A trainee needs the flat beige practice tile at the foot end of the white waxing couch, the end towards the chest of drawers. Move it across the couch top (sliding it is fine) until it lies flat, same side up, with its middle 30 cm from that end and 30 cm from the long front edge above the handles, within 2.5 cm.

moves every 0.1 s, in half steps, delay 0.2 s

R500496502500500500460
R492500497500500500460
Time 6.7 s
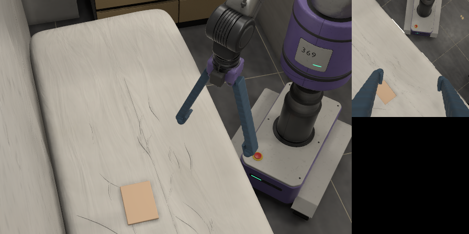C553 R536814467501600501586500449190e592648537

R477506493500500500460
R456518486500500500460
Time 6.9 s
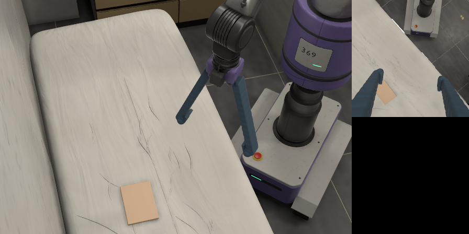C553 R535814467501600501586500449183e592648537

R437526483500500500460
R424534479498500500460
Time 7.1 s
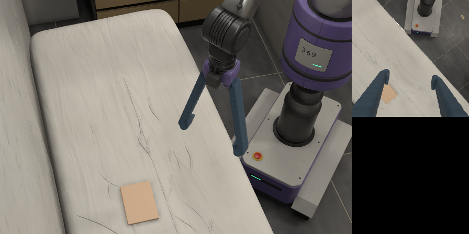C553 R532815465501600501586500449144e590650536

R417542473498500502460
R415548474498500502460
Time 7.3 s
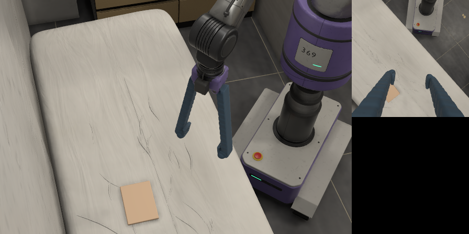C553 R525818463501600501586499449103e585654533

R415554474498500502461
R418558475
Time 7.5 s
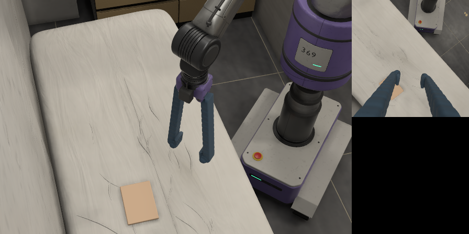C553 R516823460502600501586499449061e578661529

R422562477
R426564478
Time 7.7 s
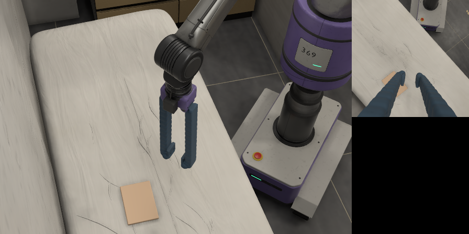C553 R507830457502600501586499449035e571669525

R428570480
R432576479
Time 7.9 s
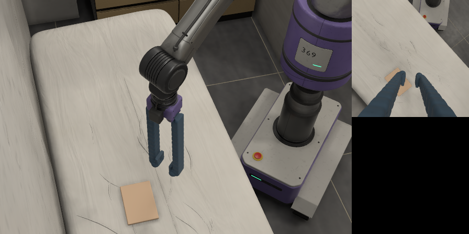C553 R499837454503600501586499449035e565678522

R439580481497500507500
R449580483
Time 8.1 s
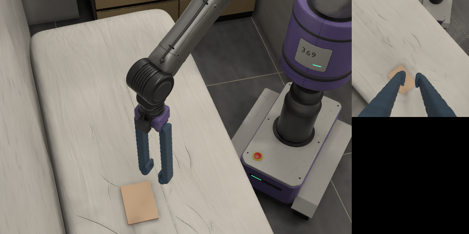C553 R491845452503600501586498449035e559687519

R460578488
R470572490
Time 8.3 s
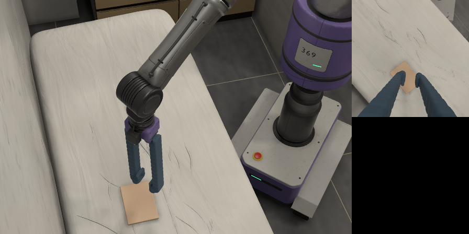C553 R485854450502600502586499449035e554697516

R481560495
R492542497
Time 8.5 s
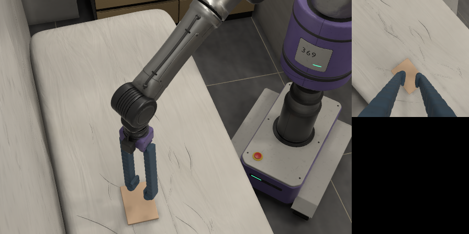C553 R481863448502600501586499449035e550706514

R498528500
R500516500
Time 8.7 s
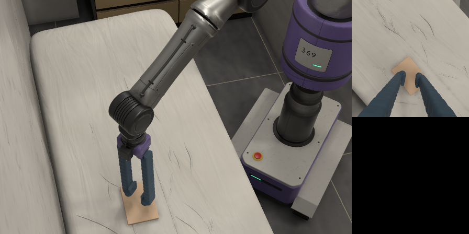C553 R479869448501600501586500449035e548712513

hold
hold
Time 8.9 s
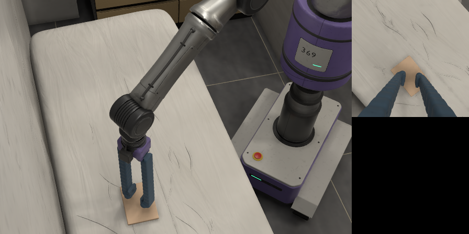C553 R479872448500600501586500449035e548713512

hold
hold
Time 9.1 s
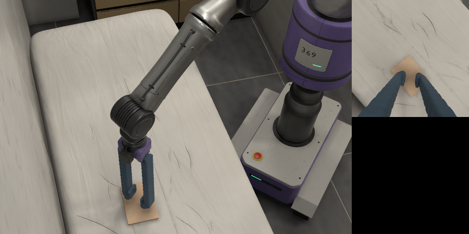C553 R479873448500600500586500449035e548714512

hold
R503494504
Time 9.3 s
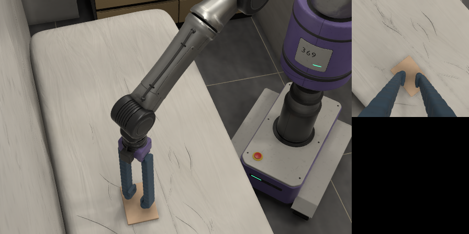C553 R479873448500600500586500449035e548713512

hold
R500494502
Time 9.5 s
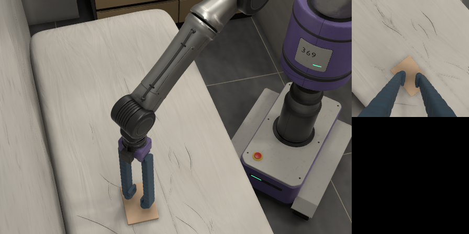C553 R479873448500600500586500449035e548713512

hold
hold
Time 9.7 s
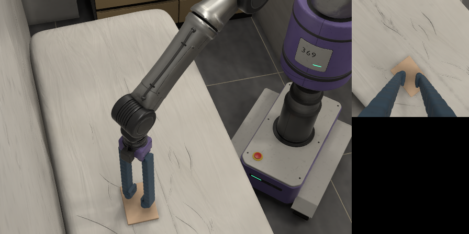C553 R479872448500600500586500449035e548713512

R502498502
R502510502
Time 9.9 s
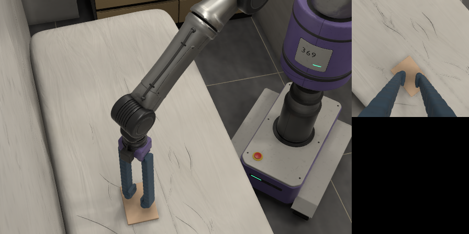C553 R479872448500600500586500449035e548713512

R500520502
R500522500
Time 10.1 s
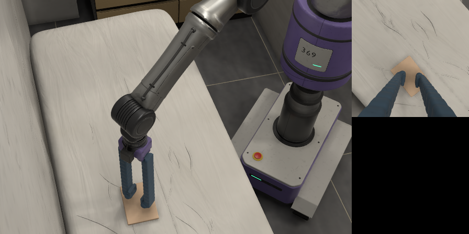C553 R479873448500600500586500449035e548713512

R500516500
R502510502
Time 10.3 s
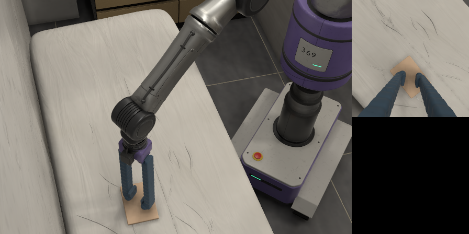C553 R479876448500600500586500449035e547714512

R501506504
R499504508
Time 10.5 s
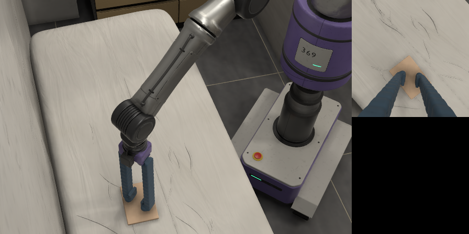C553 R479877448500600500586500449035e547716512

R499506518
R495506537
